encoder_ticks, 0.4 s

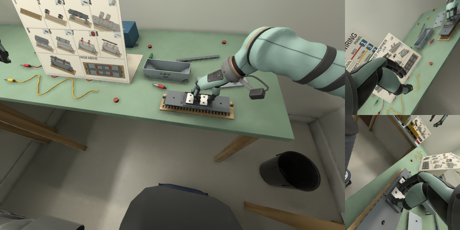R joints 88 53 -60 108 118 -71 -2, 490 -18 850, 1 2 -100, -2 100 2, 19, tips 13 21 104, 18 53 105, 4 53 105. L joints 1 83 68 117 146 -127 57, 376 434 1043, 0 0 -100, -97 25 0, 29, tips 13 -18 105, 17 -60 105, 4 -60 106. Torso joints 117. Base. Camera 228 17 1199, 47 14 -87, 18 -98 -6
3054,2651,1367,3273,3394,1237,2026,19,13,21,104,18,53,105,4,53,105,2057,2998,2824,3374,3712,604,2691,29,13,-18,105,17,-60,105,4,-60,106,117,0,0,2048

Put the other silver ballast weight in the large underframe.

3055,2650,1367,3272,3394,1236,2027,17,12,20,104,18,54,105,4,54,105,2057,2998,2823,3374,3711,604,2691,29,13,-18,105,17,-59,105,4,-59,105,117,0,0,2048
